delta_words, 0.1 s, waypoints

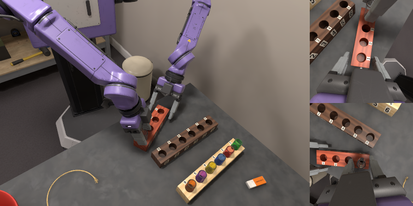R 14 577 355, 33 94 -7, -21 0 -98, 48. L 76 610 481, -26 82 -51, -89 0 45, 72. Camera 637, 6 76 65, 100 -8 0

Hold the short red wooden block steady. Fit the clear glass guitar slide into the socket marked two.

R up 1 tipaway 0 L right 0 tipaway 0
